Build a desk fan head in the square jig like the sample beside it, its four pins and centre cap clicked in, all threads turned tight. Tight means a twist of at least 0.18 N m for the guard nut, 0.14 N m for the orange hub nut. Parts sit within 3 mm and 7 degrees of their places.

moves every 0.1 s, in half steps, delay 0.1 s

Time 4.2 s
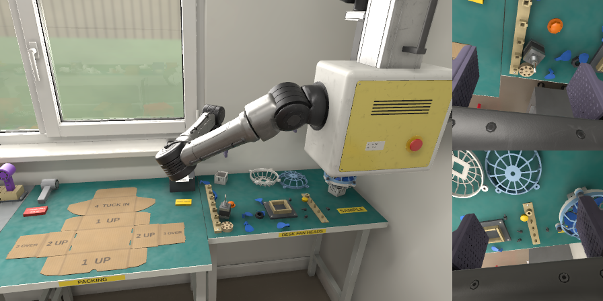C525 R598629601500600500598500517094e651611546 L489638541500600500598500517094e464605464

hold
R500496500 L500496500
R500482500e500482500 L500482500e500482500
R500466500e500464500 L500466500e500464500
R499452502e500454500 L499454502e500454500
R500448500e499454502 L500448500e499454502
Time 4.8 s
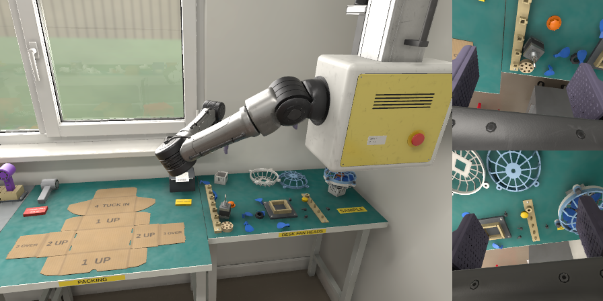C525 R598623601500600500598500517094e651607546 L489632541500600500598500517094e463601464

R500450500e499456502 L500450500e498456501
R500458500e500458500 L500456500e500460500
R500460500e500460500 L500460500e500460500
R500462500e500460500 L500462500e500460500
R500468500e501464498 L500468500e501462498
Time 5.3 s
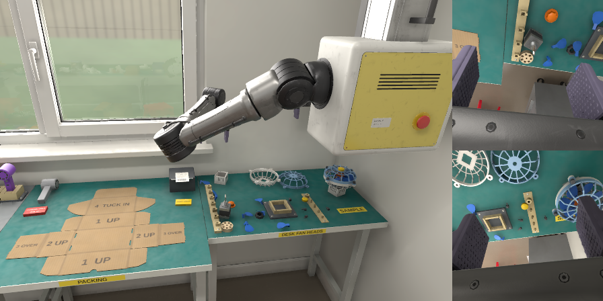C525 R598610601500600500598500517094e651595547 L489619541500600500598500517094e463589464

R500478500e501470496 L500478500e503468497
hold
R499500498
hold
hold
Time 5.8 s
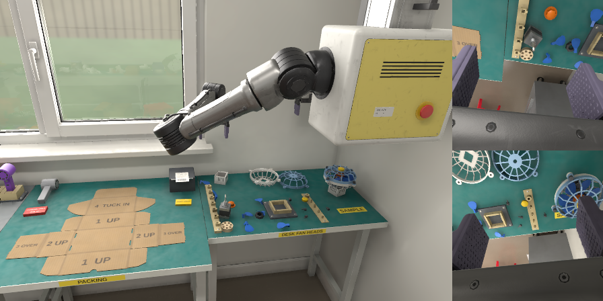C525 R598607601500600500598500517094e651589546 L489616541500600500598500517094e464583464

hold
B500502501
B500508505
B500518510
B500529517
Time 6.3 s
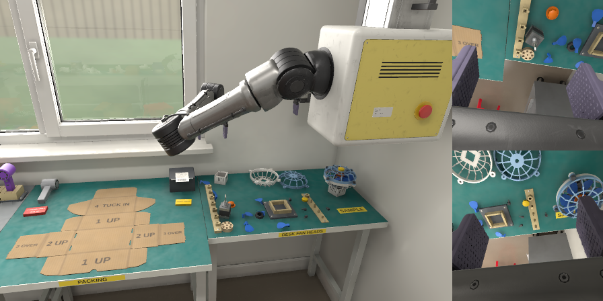C525 R595607600500600500598500518094e649589546 L486616539500600500598500518094e462583463

B501539523
B502548528
B502555531
B504561534
B506564537
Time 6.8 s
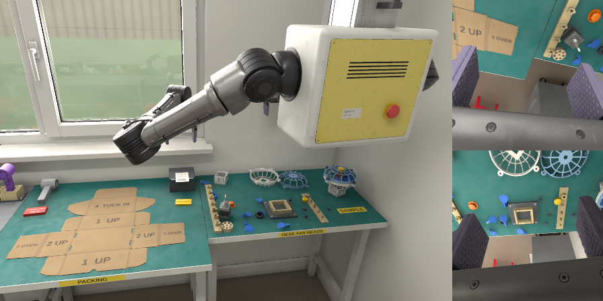C525 R555607595500600500596500528094e619589546 L454616523500600500596500528094e440583447

B508566538
B510565538
B512563537
B513559535
B513553532
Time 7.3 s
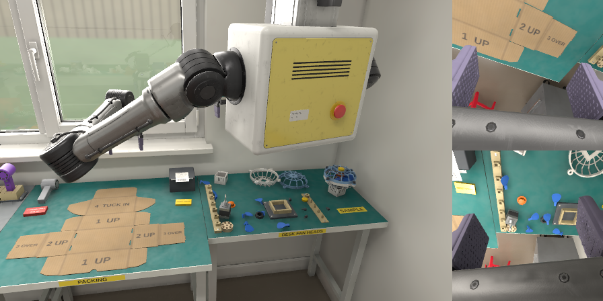C525 R498607584500600500591500541094e569589545 L408616499500600500591500541094e406583421

B512546528
B511538523
B509528517
B506518512
B503508506
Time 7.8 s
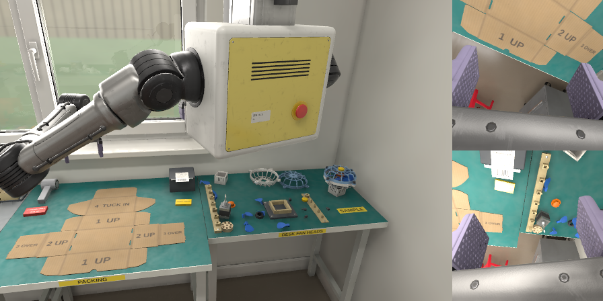C525 R464607576500600500587500549094e534589543 L381615483500600500587500549094e384583403

hold
hold
hold
hold
hold
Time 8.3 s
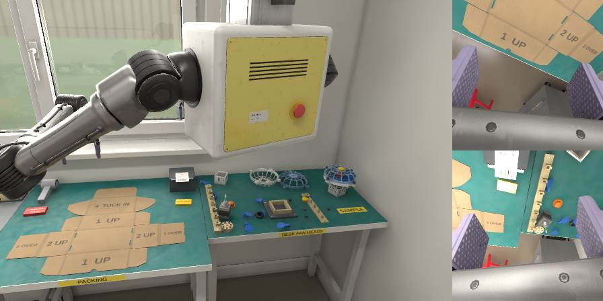C525 R463607576500600500587500550094e531589542 L381616482500600500587500550094e383583401

hold
R513516496500494500500e523506506 L498500492
R531536493500488500500e550510512 L494498487
R557560487500482500500e586510522 L495498483
R573574484500476500500e612500531 L495498485
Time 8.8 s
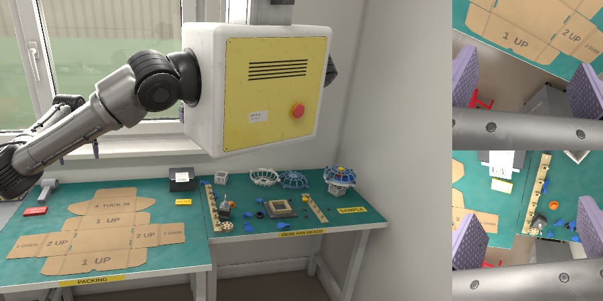C525 R467612574500600500583500555094e536591544 L380615480500600500587500550094e382583400

R588576480500472500500e619504521 L493498483
R596572477498472501500e615516499 L492498480
R603566473498474501500 L488498472
R607556474498476501500 L486496467
R611544475500478500500 L485496465
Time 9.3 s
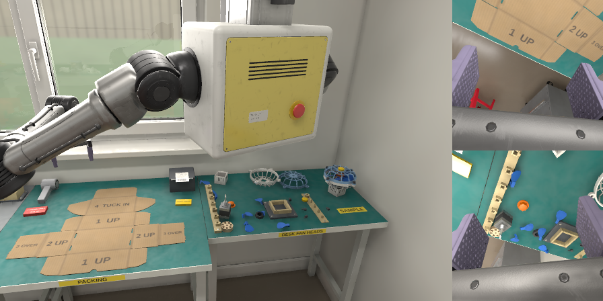C525 R492631568500600500567500574094e567594546 L377615474500600500587500550094e382579394

R613536474500480500500 L486496467
R617526473499482498500 L486496467
R617518473499484498500 L486496467
R617510473500486500500 L486496469
R621506472500486500500 L488496468
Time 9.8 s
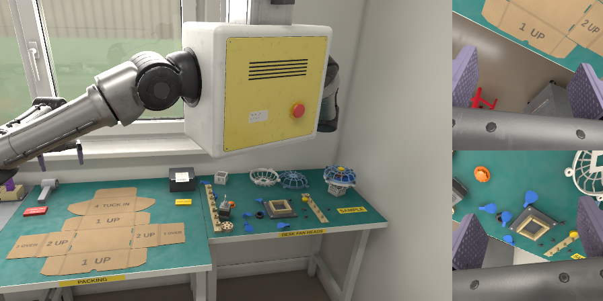C525 R523639561500600500553500585094e599591539 L373614465500600500587500550094e381571384

R619504472498486501500e608442463 L488496468
R619504472498488499500 L486496469
R619506471499488498500 L488496474
R617504473500488500500 L492498481
R614504476500488500500 L493500485
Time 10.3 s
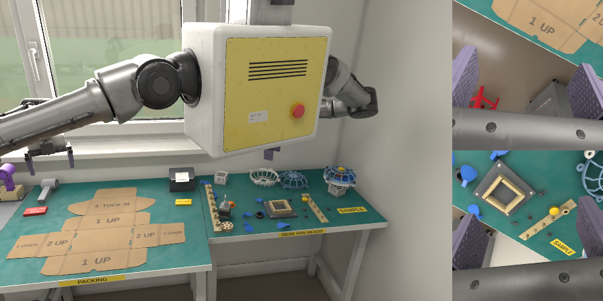C525 R556640553500600500542500591094e628573529 L370613457500600500587500550094e380561377

R604504477500488500500 L494498487
R576502481500490500500 L495498489
R549500489500494500500 L495498489
R524502495
hold
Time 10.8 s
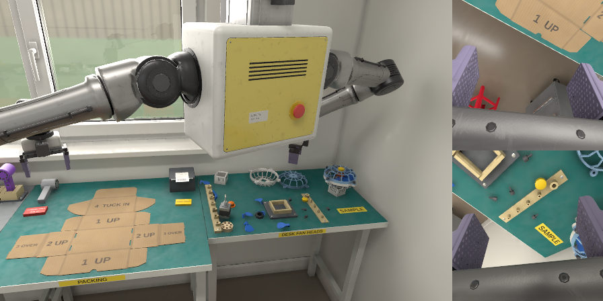C525 R577641548500600500534500594094e640548525 L368612454500600500587500550094e379554374

hold
hold
R500512500500482500460
R499528502500460500460
R499544502500438500460
R499556502500422500500
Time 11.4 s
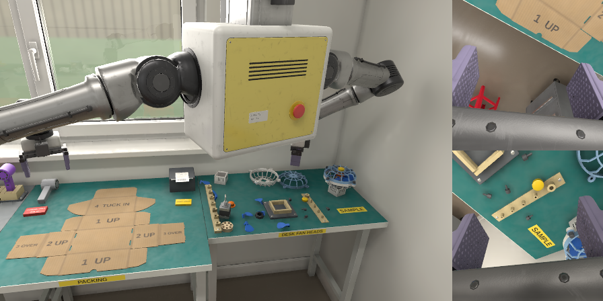C525 R578644548500600500520500598094e640550525 L368612454500600500587500550094e379554374

R499562502500414500460
R499562504500412500460
R499564504500408500460
R499564504502408499460
R501562504502410499462
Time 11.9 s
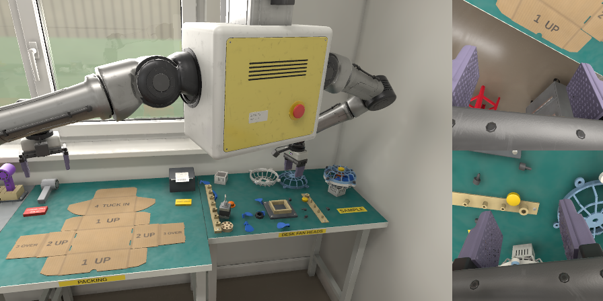C525 R577661549500600499444500583056e636563524 L368612454500600500587500550094e379554374

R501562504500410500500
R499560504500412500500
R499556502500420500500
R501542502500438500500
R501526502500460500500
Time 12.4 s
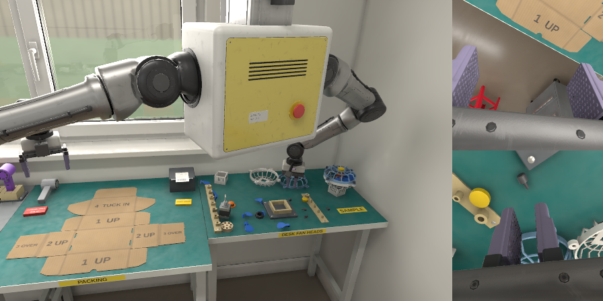C525 R577677550500600500401500515018e630574525 L368612454500600500587500550094e379554374

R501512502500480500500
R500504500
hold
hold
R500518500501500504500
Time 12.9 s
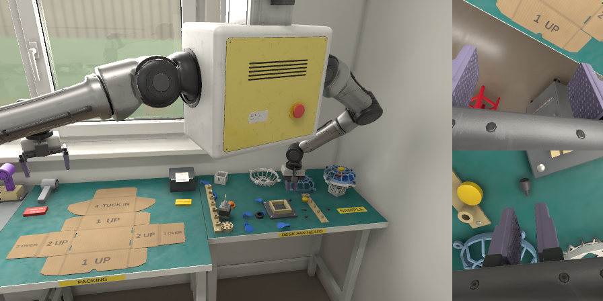C525 R577681550500600499400500496018e629576525 L368612454500600500587500550094e379554374

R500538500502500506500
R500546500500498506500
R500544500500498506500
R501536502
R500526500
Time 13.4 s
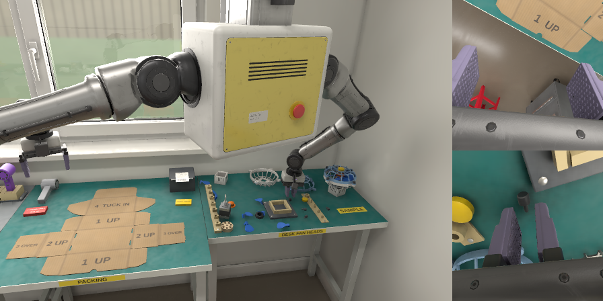C525 R577690550496600500400496495018e626582524 L368612454500600500587500550094e379554374

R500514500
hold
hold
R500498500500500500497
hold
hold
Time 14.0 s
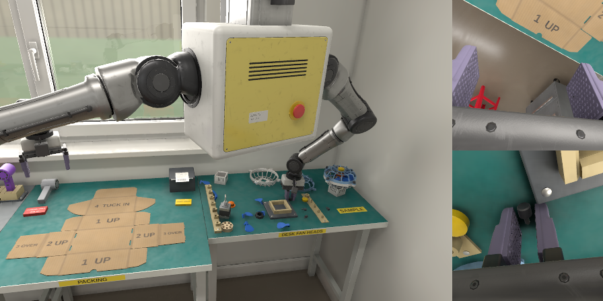C525 R577694550495600500400495495018e624584524 L368612454500600500587500550094e379554374

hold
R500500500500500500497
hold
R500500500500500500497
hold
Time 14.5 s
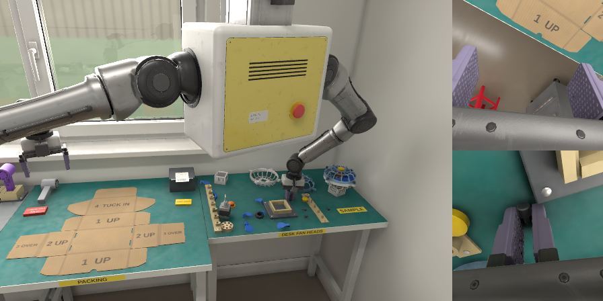C525 R577694550495600500400495495012e624584524 L368612454500600500587500550094e379554374

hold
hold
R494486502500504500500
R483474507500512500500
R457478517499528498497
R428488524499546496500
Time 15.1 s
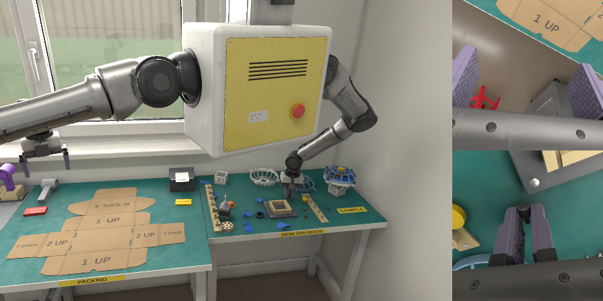C525 R575690551495600500400495502011e625583524 L369612454500600500587500550094e379554374

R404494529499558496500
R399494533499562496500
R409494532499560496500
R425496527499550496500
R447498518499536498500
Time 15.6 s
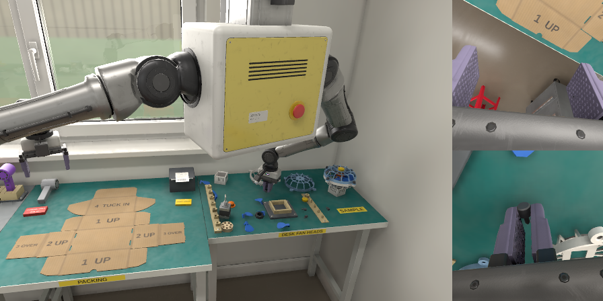C525 R551688559499600500415499553011e612595526 L368612454500600500587500550094e379554374

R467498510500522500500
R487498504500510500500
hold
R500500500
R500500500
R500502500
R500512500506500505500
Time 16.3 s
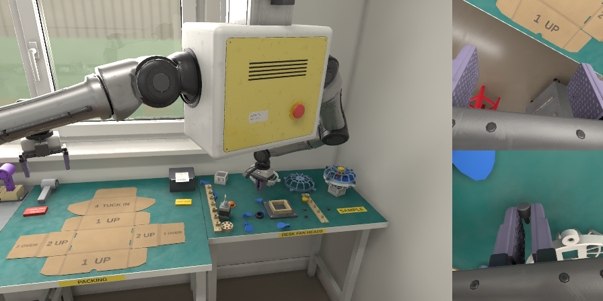C525 R545688561500600500423500564011e605599527 L368612454500600500587500550094e379554374

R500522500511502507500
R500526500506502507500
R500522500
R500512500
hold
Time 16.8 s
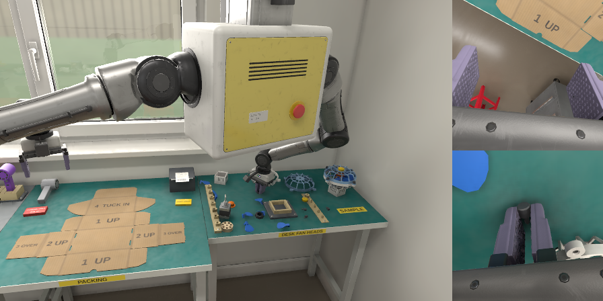C525 R544693562496600504424494565011e605601525 L368612454500600500587500550094e379554374

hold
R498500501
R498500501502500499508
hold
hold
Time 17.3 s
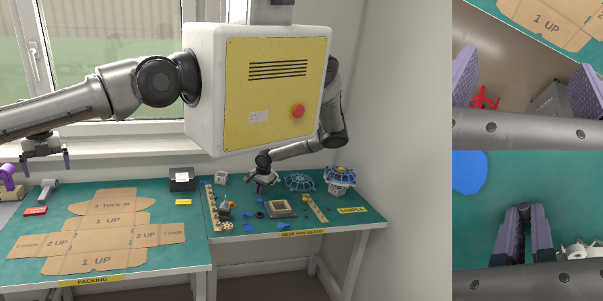C525 R544693562496600505424494565011e604601525 L368612454500600500587500550094e379554374

hold
hold
hold
hold
hold
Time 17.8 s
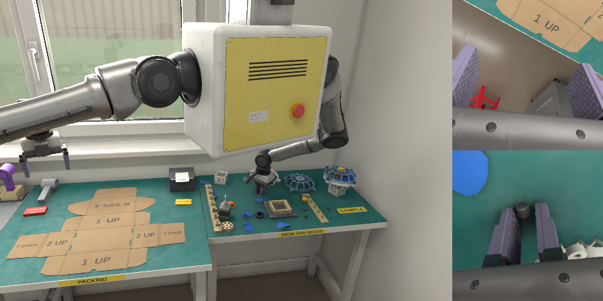C525 R544693561496600505424494565019e604601525 L368612454500600500587500550094e379554374

hold
hold
hold
R500496500
R500480500
R501460502500500500540
